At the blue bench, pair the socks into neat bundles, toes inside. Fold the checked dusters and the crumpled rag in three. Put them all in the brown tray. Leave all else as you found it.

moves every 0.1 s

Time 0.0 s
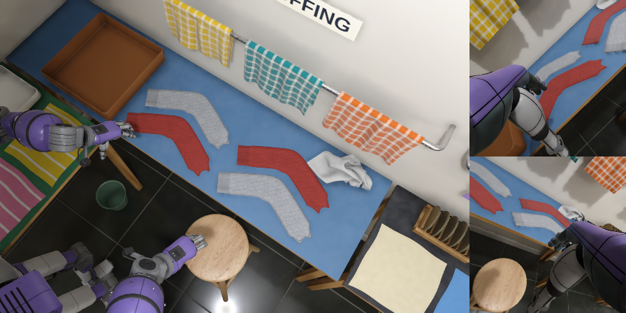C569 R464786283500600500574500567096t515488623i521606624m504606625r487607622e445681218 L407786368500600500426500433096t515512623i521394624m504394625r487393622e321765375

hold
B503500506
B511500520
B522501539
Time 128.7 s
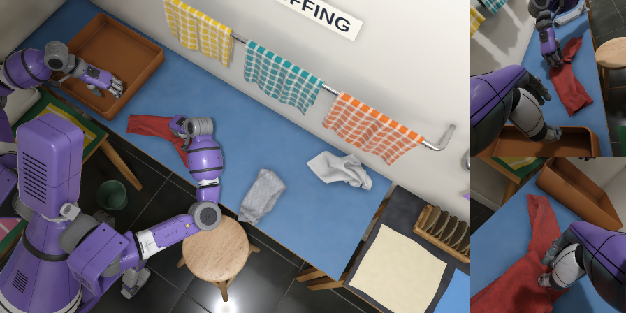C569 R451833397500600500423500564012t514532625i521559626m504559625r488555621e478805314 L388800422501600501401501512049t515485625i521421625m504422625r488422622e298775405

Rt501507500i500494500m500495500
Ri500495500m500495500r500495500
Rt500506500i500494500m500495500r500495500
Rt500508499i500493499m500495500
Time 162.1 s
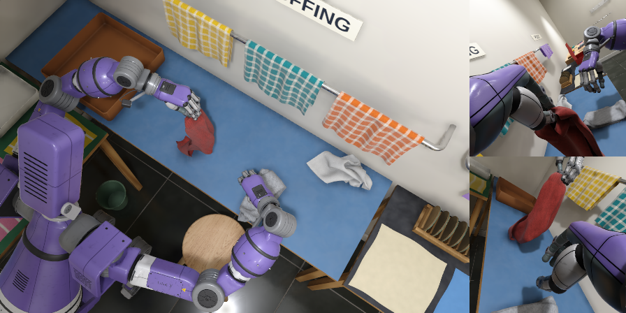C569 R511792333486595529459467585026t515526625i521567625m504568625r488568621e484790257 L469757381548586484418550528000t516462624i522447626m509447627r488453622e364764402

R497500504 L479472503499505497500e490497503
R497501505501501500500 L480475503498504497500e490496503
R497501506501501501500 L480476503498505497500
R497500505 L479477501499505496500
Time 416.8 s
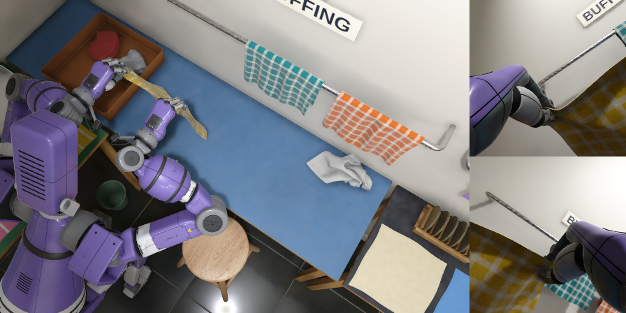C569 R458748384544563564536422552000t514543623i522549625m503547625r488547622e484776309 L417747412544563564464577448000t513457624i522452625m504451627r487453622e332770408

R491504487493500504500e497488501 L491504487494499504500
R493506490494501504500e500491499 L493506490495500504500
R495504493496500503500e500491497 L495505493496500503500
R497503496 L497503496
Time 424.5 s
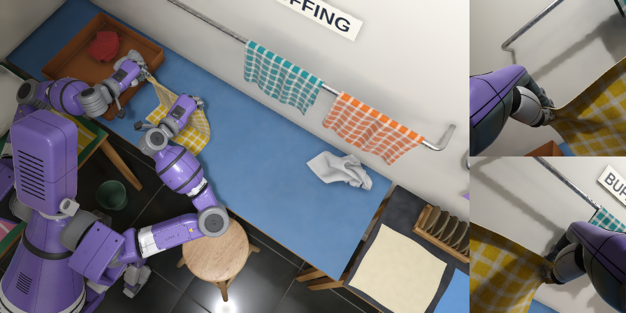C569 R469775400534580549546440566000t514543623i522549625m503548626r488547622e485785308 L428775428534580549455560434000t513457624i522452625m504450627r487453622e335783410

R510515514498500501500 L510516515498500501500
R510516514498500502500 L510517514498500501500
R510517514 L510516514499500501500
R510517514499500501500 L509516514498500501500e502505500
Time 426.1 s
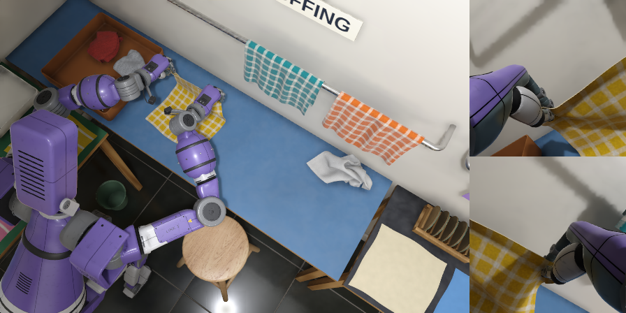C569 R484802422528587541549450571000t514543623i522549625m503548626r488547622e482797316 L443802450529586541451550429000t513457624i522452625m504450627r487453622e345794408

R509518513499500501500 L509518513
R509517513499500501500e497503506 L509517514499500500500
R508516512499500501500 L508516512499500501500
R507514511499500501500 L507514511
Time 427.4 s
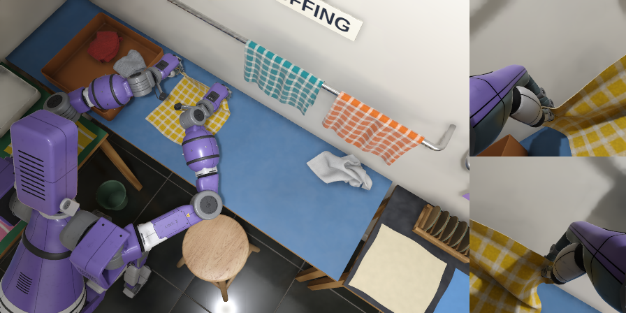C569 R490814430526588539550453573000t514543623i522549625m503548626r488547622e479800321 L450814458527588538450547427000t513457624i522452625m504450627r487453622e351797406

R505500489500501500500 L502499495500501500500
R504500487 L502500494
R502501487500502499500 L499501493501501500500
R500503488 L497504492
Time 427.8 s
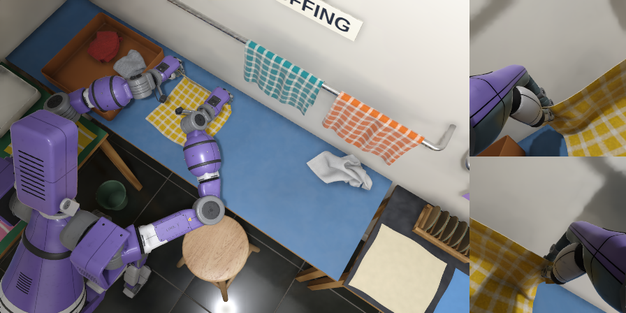C569 R491814425527588539551453572000t514543623i522549625m503548626r488547622e481800317 L451814455528588538449547428000t513457624i522452625m504450627r487453622e351798406

R499507488501501499500 L495507493501500500500
R498510488 L494510492501500499500e490505502
R497512488501501500500 L493512492
R497513489 L492513492501501500500
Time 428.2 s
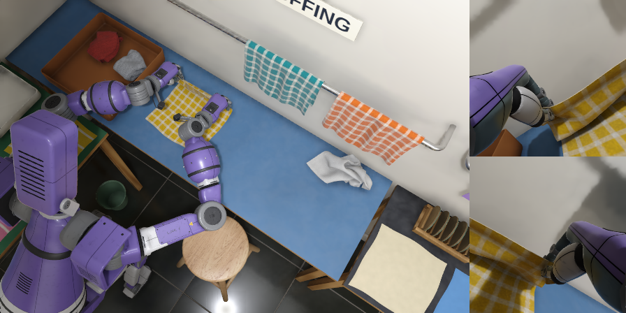C569 R490817421528587540551451571000t514543623i522549625m503548626r488547622e482803312 L449817451529587539449549429000t513457624i522452625m504450627r487453622e348800406

R497513489501501499500 L492513492501501500500
R496512489 L491512493501500499500
R496512489501501499500e503503489 L491513493501499499500
R496511490 L492512493
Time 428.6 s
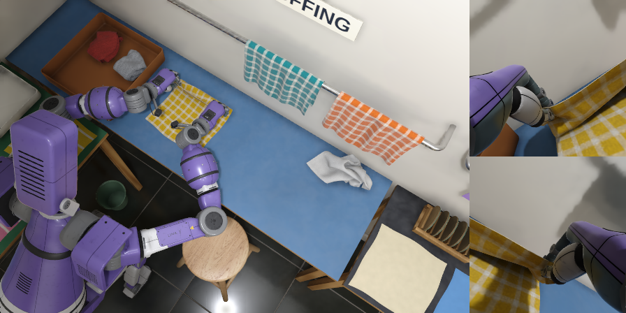C569 R487822417530586541551450569000t514543623i522549625m503548626r488547622e483806308 L446822447531586540449550430000t513457624i522452625m504450627r487453622e344805406

R496511490501500499500 L492512494502500500500
R497512490501500499500 L492512494
R496513490501500499500 L492512494501500499500
R496512491 L492511494501499499500
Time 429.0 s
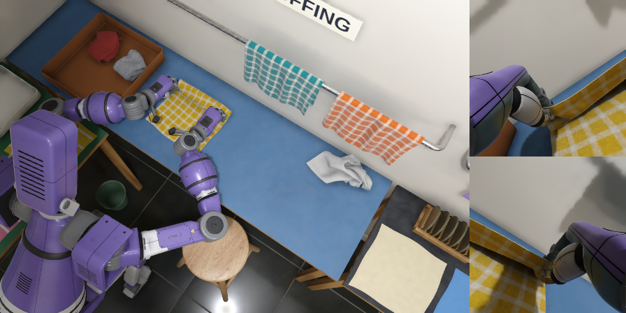C569 R485826414531585542551448569000t514543623i522549625m503548626r488547622e483808305 L444826444531585542449552432000t513457624i522452625m504450627r487453622e341808406

R497511491 L492511494
R498509492 L493510495
R498509493 L493512496
R499508496 L494516498
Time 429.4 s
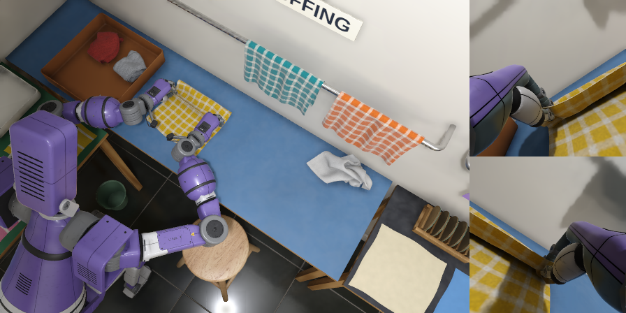C569 R483830410531585543550447568000t514543623i522549625m503547626r488547622e483810302 L443827441533584543450555433000t513457624i522452625m504450627r487453622e339811406

hold
R501499504500500500500 L500502502500500500500
L500502502
hold
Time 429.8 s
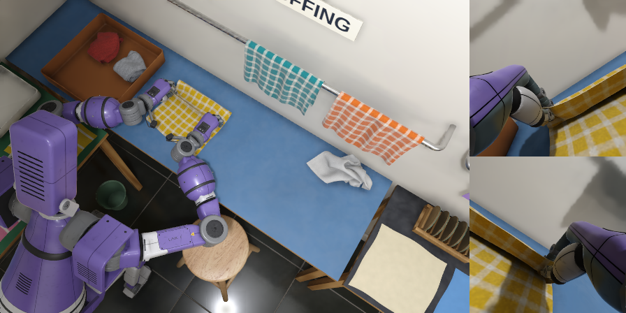C569 R483830411531585543550447568000t514543623i522549625m503547626r488547622e483810302 L443826441534583544451555433000t513457624i522452625m504450627r487453622e339811406

hold
hold
L501501501500500500500e500494502
Le499489504
Le498486504
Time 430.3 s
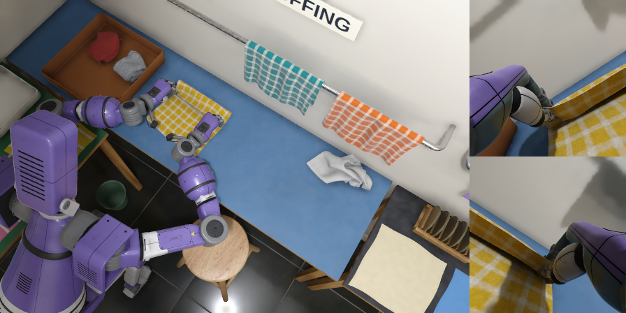C569 R483831411531585543550447568000t514543623i522549625m503547626r488547622e483810302 L443827441534583544451555433000t513457624i522452625m504450627r487453622e339809406

hold
R500500499 L499499500
hold
hold
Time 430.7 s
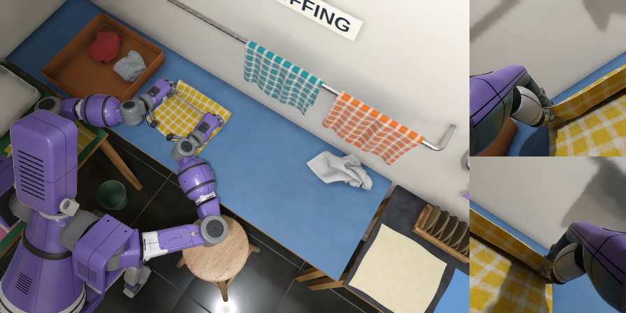C569 R483830411531585543550447568000t514543623i522549625m503547626r488547622e483810302 L443826441534583544451555433000t513457624i522452625m504450627r487453622e339807407

hold
R501498501499500501500 L500499501499500501500
R503495502497500502500 L501498503497500502500
R504492504496500503500 L501497506495500504500
R505490505495500503500 L501497507494500505500
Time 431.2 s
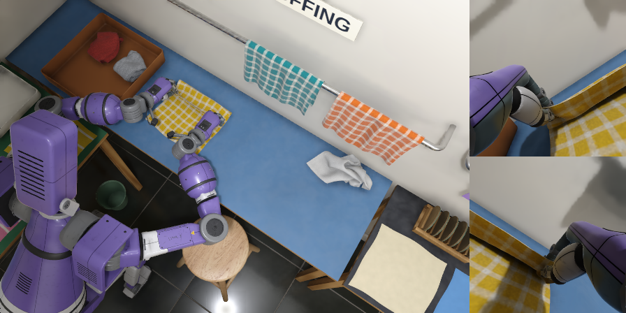C569 R484829411529587540552451570000t514543623i522549625m503548626r488547622e483808304 L443826442531586540449551431000t513457624i522452625m504450627r487453622e340805407

R506490506494501503500 L501495508494500505500
R507489507494501504500 L502494509494500505500
R508489507494500504500 L503493510494499505500
R508489507494500504500 L503494510494499505500
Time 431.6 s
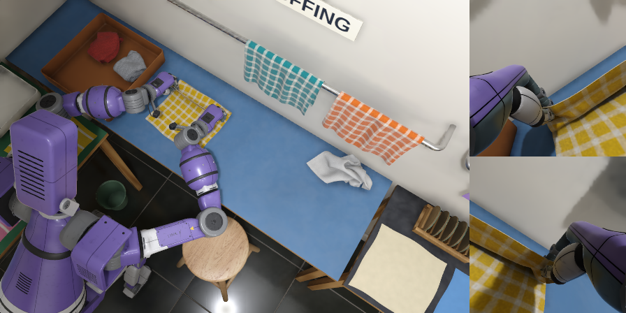C569 R485825414525591533554458573000t514543623i522550625m503548626r488547622e483805309 L444824444526590534446543427000t513457624i522451625m504450627r487453622e344800407

R509488507494500504500 L503493511494500505500
R508488508494500504500 L503492512494500505500
R509488509494501504500 L504490512494500505500
R510489510494501504500 L505490513494499505500
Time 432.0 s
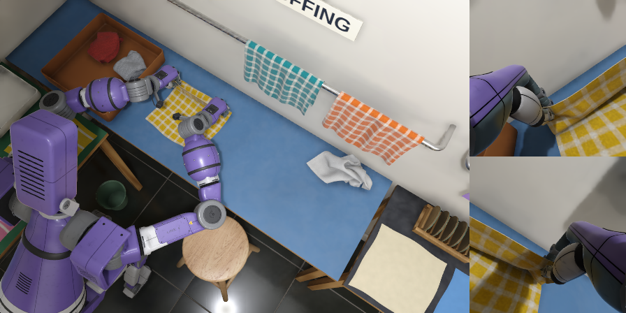C569 R488821417519595524556469577000t514543623i522550625m503548626r488547622e482800315 L447821448519595524443531424000t513456624i522451625m504450627r487453622e349795407

R510489510495500504500 L505490513495499505500
R509491509495500504500 L505491512495500504500
R508492507496500503500 L504492511496500503500
R506494505497500502500 L502494509497500503500
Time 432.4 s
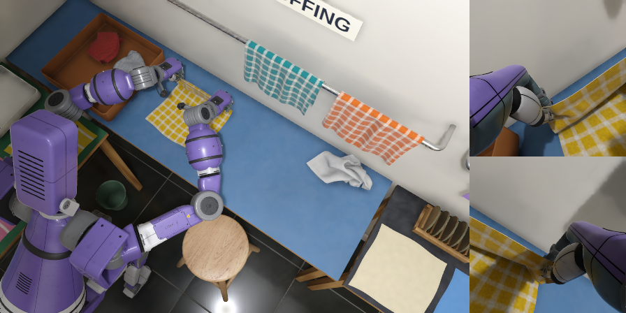C569 R490817421513597518558478579000t514543623i522550626m503548626r488547622e479796321 L449817452514597517442522422000t513456623i522451625m504449627r487453622e356790405

R504496502 L501496505
R503498500 L499499503
R503499499500501500500
hold
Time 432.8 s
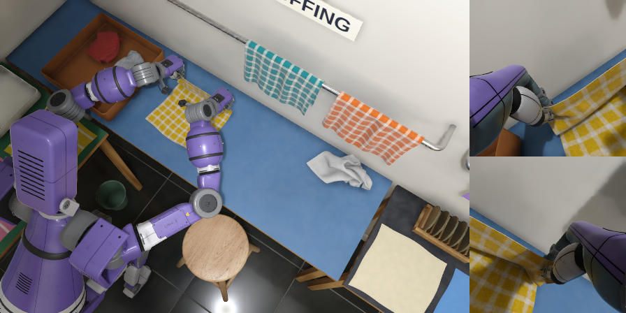C569 R491816422512598516558479579000t514543623i522550626m503548626r488547622e479796322 L450816453513598516441520422000t513456623i522451625m504449627r487453622e359789404

hold
R500502498 L497504500501499500500
R498505496 L495507497e491503503
R496509493501500500500 L493511494e488505504
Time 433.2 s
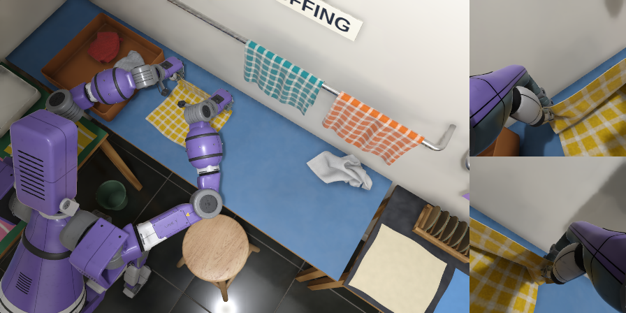C569 R490817421513598516558479579000t514543623i522550626m503548626r488547622e479796322 L449817452513598517442521421000t513456623i522451625m504449627r487453622e357790404

R495511491 L492512492501499500500e487506505
R494513490501501499500e505505488 L492514491
R494512490501501499500 L492514491501500500500
R494512490 L493513491501500500500
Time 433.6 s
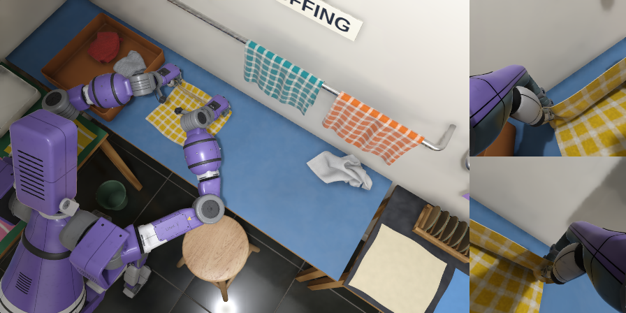C569 R488822418514597518558477578000t514543623i522550626m503548626r488547622e481798318 L447822448513597518442523421000t513456624i522451625m504450627r487453622e352792406

R494514490501500500500 L492515491501500500500
R495513490 L493514492501500499500
R494513489 L492513492
R494511490 L492512491
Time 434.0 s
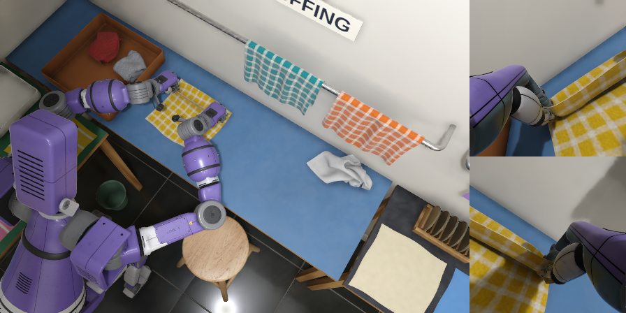C569 R485827414514597519558476578000t514543623i522550626m503548626r488547622e482802313 L444827444515597520443524422000t513456624i522451625m504450627r487453622e348796407

R495510491500500500500 L493510492
R497508492 L494509494
R498506494 L495507496
R499503497 L497504498
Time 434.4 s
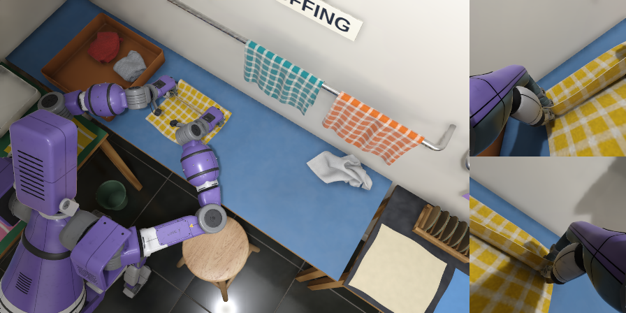C569 R483831411514597519558476578000t514543623i522550626m503548626r488547622e482804311 L442831441515597520443524422000t513456624i522451625m504450627r487453622e345799407

hold
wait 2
R500500498 L498501500
R499500497t505527486i497482491m502493495r499504500 L498500499t505473486i497516493m501509494r500497500
R499500496t503504497i499501499m501508499r499515501 L497500498500500501500t503496497i499499499m500494498r499485501
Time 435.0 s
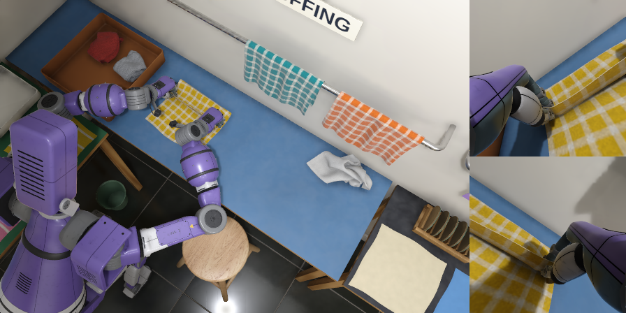C569 R482831410514597519558476578000t514543623i522550626m503548626r488548622e482804310 L442831441514597519443524422000t513456624i522451625m504450627r487452622e345799407

R499500496499500500500t501482501i499517500m500523501r499523500 L497500498t502518500i499481500m500481499r499474502
R499500497t501475502i500522500m500519500r500519500 L498500497499500501500t502524501i499476500m500478499r500482500
R498500497t501473502i499522499m501515499r501509499 L499500497t502525501i499476498m501482500r501492498
R497500497t500488500i500511499m501508499r501506499 L499500496t500512501i500488499m500492500r501495498
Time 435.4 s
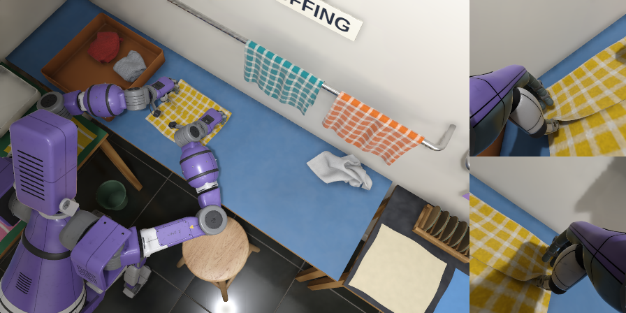C569 R482831409514597518558477578033t515522625i522571626m503569626r487570622e483804309 L441831440513597519443523421033t515477624i521429625m504429625r487431622e345799407

R497500497499499501500t500497500i499503500 L498500496499500501500t500503500i500497500
R497500498t500502500i500499500m500502500 L498500497
R498500498 L499500497i500502500
R498500497i500499500 L499500497i500501500
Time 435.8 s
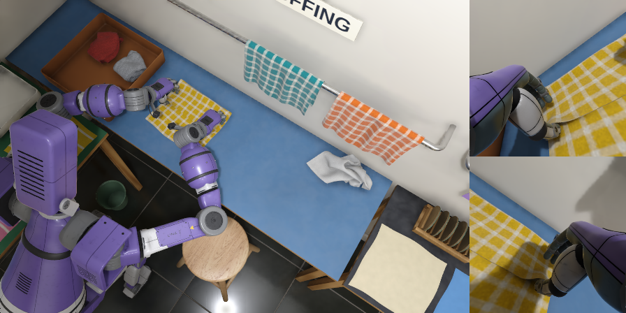C569 R481831408513598518558478579039t515520624i521574625m504573625r488573621e483804309 L440831438512598518442522421039t515480624i521426625m504427625r487426621e344799407

R498500497 L499500497499501501500
R499500498499500500500 L499500498
hold
hold
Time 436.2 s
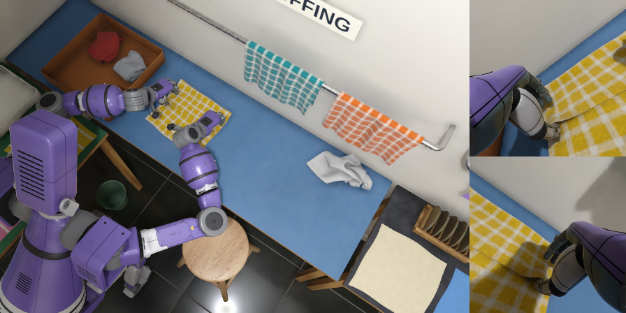C569 R480831407513598517558479579038t515520624i521573625m504573625r488573621e483804308 L439831437512598517442521422039t515480624i521427625m504427625r487426621e344799407

hold
hold
hold
L501500499
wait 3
R497500496499500501500t500497500i500503500m500503500r500503500 L497500496499500500500t500502500i500497500m500497500r500497500
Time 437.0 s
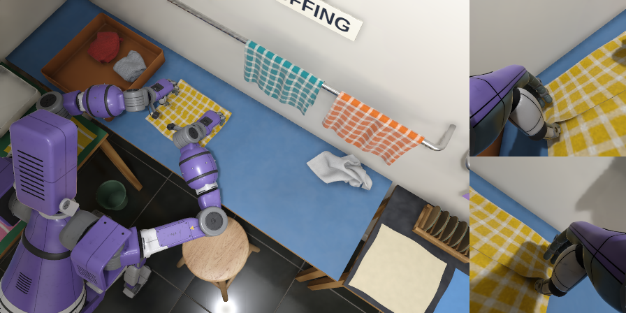C569 R480831407513598517558479579038t515520624i521573625m504573625r488573621e483804308 L440831437512598517442521422039t515480624i521427625m504427625r487426621e344799407

R494500492498500502500 L494500492498500501500
R493499489497500503500 L491499489497499502500
R492497488496501504500e503494497 L491497487496499502500
R493491490496500504500e503491500 L492491489496500503500t500501500e497491502
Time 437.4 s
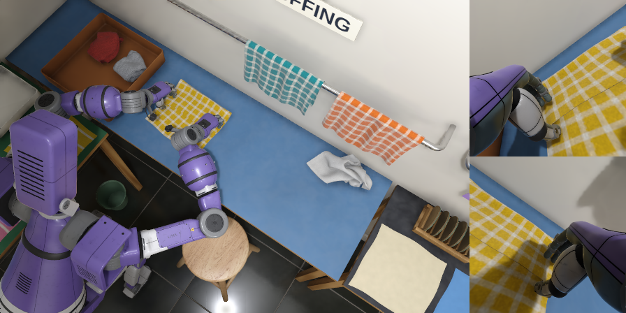C569 R477831403509599513559484579044t515518624i521576625m504576625r488576621e484803307 L437831433510599513442517420043t515482624i521424625m504424625r487423621e342799408

R495485493496500503500e501489503 L495485493496500503500
R499480499496500502500 L499479499496500503500
R502479504497500502500 L502479503496500502500
R504481507497500502500 L505480507497500502500
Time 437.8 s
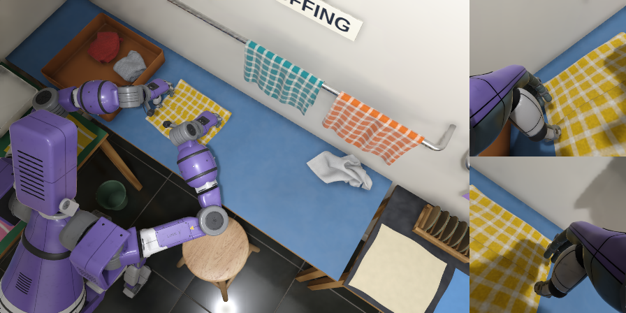C569 R476823402506600508559490580044t515518624i521576625m504576625r488576621e484798309 L435823432506600508441510420044t515483624i521424625m504424625r487423621e344793408

R506484508498500502500 L506485508498500502500
R507488510498500502500 L507488509498500501500
R508491511 L508491512499500501500
R509493514499500500500 L509493514499500501500
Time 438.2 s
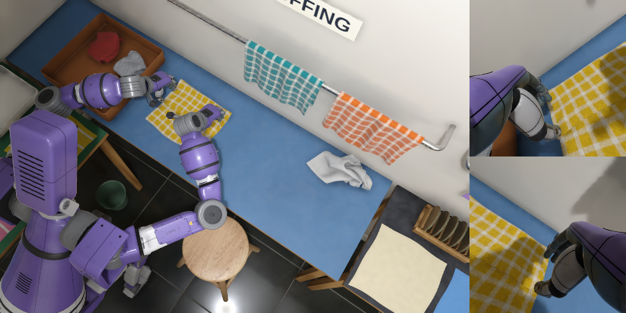C569 R479818405503600505560494580044t515518624i521576625m504576625r488576621e483795314 L438818435504600505441506419044t515483624i521424625m504424625r487423621e348790407

R511495516499500500500 L510495516499500501500
R511497516499500501500 L511497516
R511498515 L511498516500500500500
R509499514500500500500 L509498513500500500500
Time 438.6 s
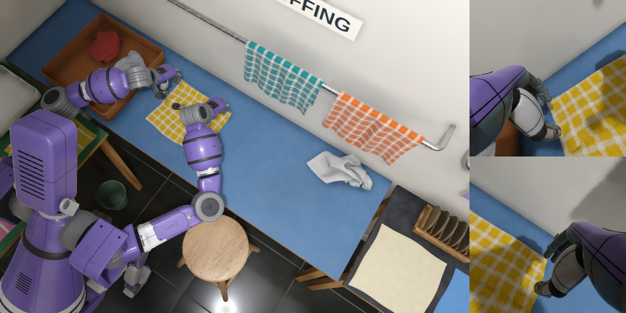C569 R483816411502600503559496580044t515518624i521576625m504576625r488576621e480794320 L442817441503600503441504419044t515483624i521424625m504424625r487423621e355787405

R507499511 L507499511
R504500506 L504500506500500500500
R502500502500500500500
hold
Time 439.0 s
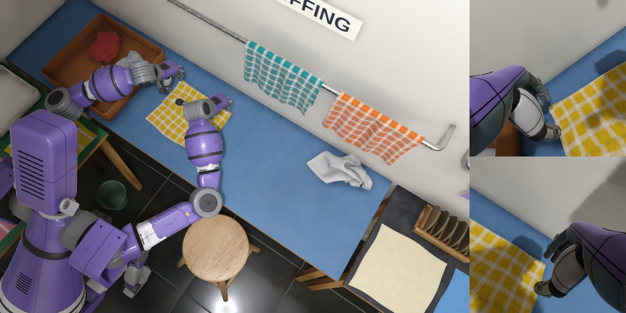C569 R485816415502600503559496580044t515518624i521576625m504576625r488576621e479793322 L445816445502600503441504419044t515483624i521424625m504424625r487423621e358787404

hold
R502500503t500504500i500497500m500497500r500498500 L502501504t500497500i500503500m500503500r500503500
R504502506t500505500i500498500m500499500r500496500 L505503507t500496500i500502500m500501500r500505500
R506504510499500501500t501516497i500492499m500496499 L508504510499501501500t501484498i500508499m500505499
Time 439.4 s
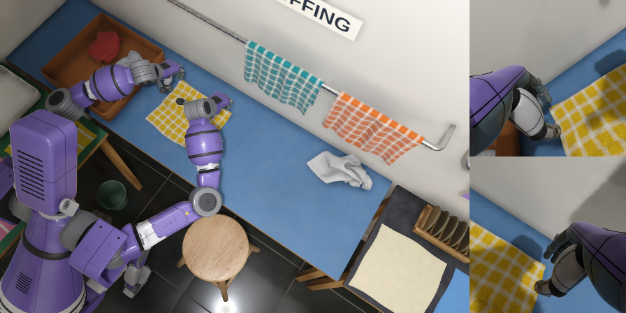C569 R486817416502600503559497580039t515520624i521574625m504575625r488575621e478793323 L445817446502600503441504419040t515481624i521426625m504425625r487426621e359787403

R508506511t500502500i500497500m500497500 L509506512t500497500i500503500m500503500
R509507511499500500500t500509498i500494499m500497499 L510507513t500490498i500507499m500505499
R508508510499500500500t499494502i500501501m500499501 L509508512t499505501i500499501m500501501
R506508510t500496501 L508508510500501500500
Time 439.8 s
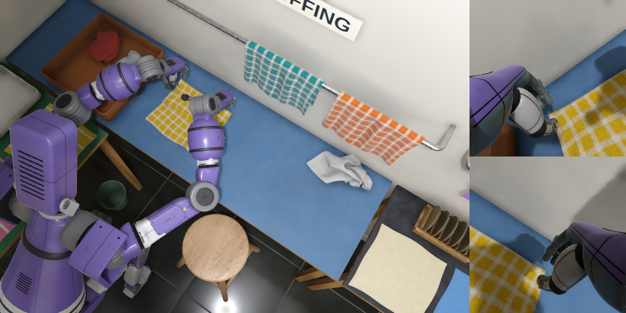C569 R489819420501600501559499580027t515528623i521569625m504572625r488572621e476793328 L449820451501600502440502420026t515472623i521432625m504430625r487428621e366786400

R506509509499500500500t500494501 L507509509
R505510507499500500500i500501500 L506510507i500499500
R504511505 L505511506
R503513504e499502502 L504513505500500500500
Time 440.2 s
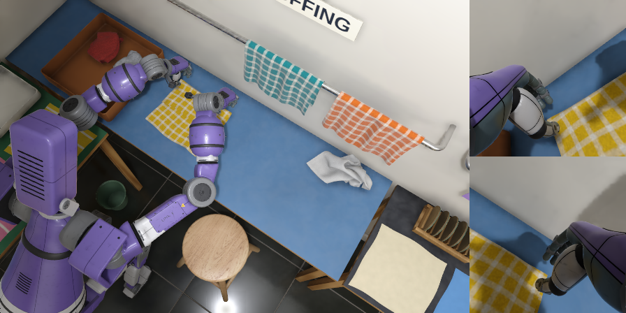C569 R491823423500600500559500580034t515523624i521571626m504572626r488572621e473794331 L452824454501600501439502420033t515477624i521429626m504429626r487428621e372786396

R503514504 L504513504e509497494
R503513504 L503514504
R501513503 L502512504
R501511502 L501512502
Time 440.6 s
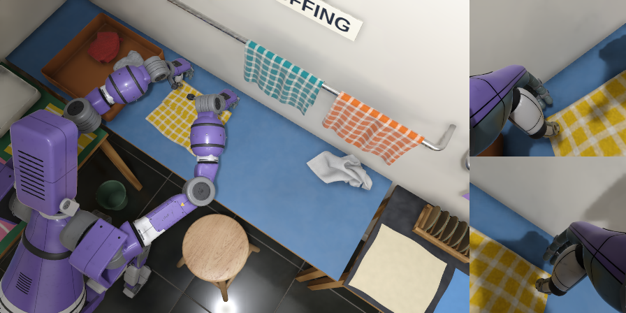C569 R492829425500600500559500580034t515522624i521571626m504572626r488572621e473795331 L453829456501600501439502421033t515477624i521429626m504429626r487428621e375786394

R501509501 L501508501
R500505500 L500504500
L500502500
hold
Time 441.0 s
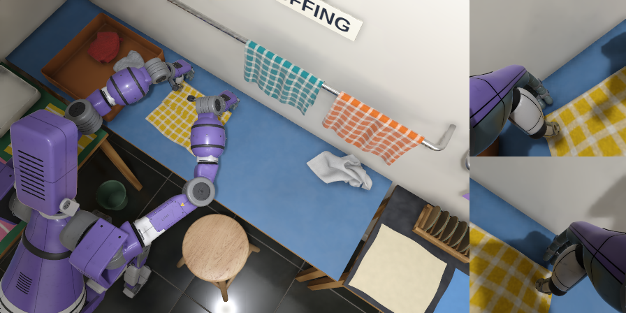C569 R492831425500600500559500580034t515522624i521571626m504572626r488572621e473796331 L453831456501600501439502421033t515477624i521429626m504429626r487428621e376787393

hold
hold
R500501500 L500501500
R500503500 L500502500
L500503500
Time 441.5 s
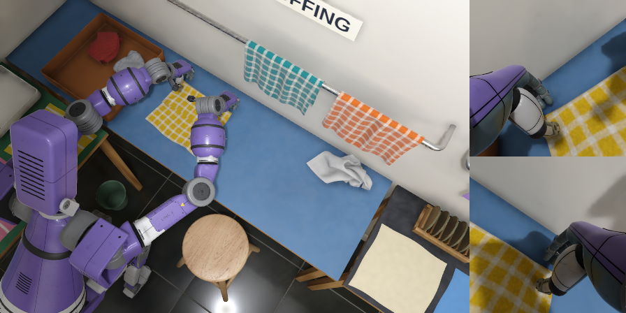C569 R492832425500600500559500580034t515522624i521571626m504572626r488572621e473797331 L453832456501600501439502421033t515477624i521429626m504429626r487428621e376787393

R500503500 L500503500
R500503500 L500504500
R500504500 L500504500
R500503500 L500504500
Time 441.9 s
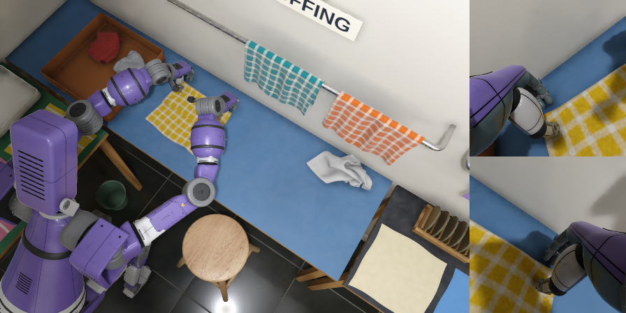C569 R492833425500600500559500580034t515522624i521571626m504572626r488572621e473797331 L453833456501600501439502421033t515477624i521429626m504429626r487428621e376788393

R500503500 L500503500
R500503500 L500504500
R501504500 Lt501501500
Lt501502500
hold
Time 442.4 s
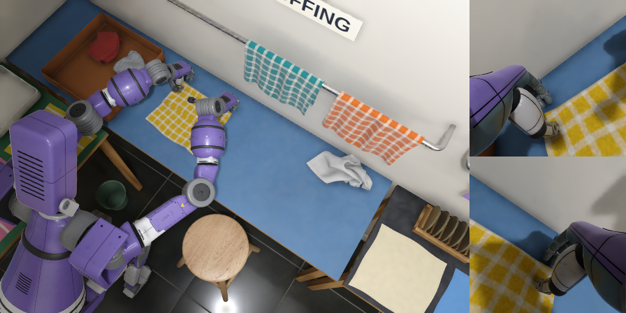C569 R493833425500600500559500580034t515522624i521571626m504572626r488572621e473798331 L453834456501600501439502421033t515477624i521429626m504429626r487428621e376788393

hold
hold
R500503500t500505500i500494500m500494500r500496500 L500503500t501497501i500506500m500506500r500505500
R499503498 L499503499
R498503497i500494500m500494500r500496500 L499503498t501497501i500506500m500506500r500505500
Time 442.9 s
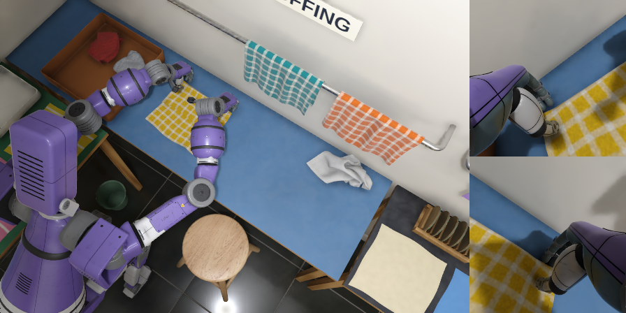C569 R492833425500600500559500580028t515525624i521567626m504567626r488570621e473798331 L453833455501600501439502421027t515475624i521433626m504433626r487432621e375788394

R499504497t500504500i500494500m500494500r500496500 L498504498t500495500i500506500m500506500r500505500
R499504498t500504500i500494500m500494500r500496500 L498504498t501495500i500506500m500506500r500505500
R498504498i500494500m500494500r500496500 L498504498t501496500i500506500m500506500r500505500
R498504497t500504500i500493499m500494499r500496500 L498504498t501496500i500507499m500507499r500505500
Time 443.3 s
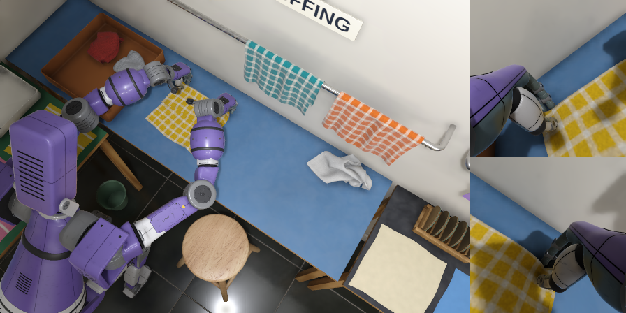C569 R491833424500600500559500580015t515530624i521560626m504560626r488564621e474798330 L452833454501600501439502421013t514469624i521440626m504441626r487438621e372789396

R499504497t500504500i500493499m500494499r500496500 L498503498t501496500i500507499m500506499r500505500
R499504497i500494500m500494500r500496500 L498503498t501496500i500506499m500506499r500505500
R498504497t500503500i500496500r500496500 L498504498t501496500i500506500m500505500r500505500
R498504497t500503500i500495500m500495500r500496500 L498504498t500495500i500505500m500506500r500505500
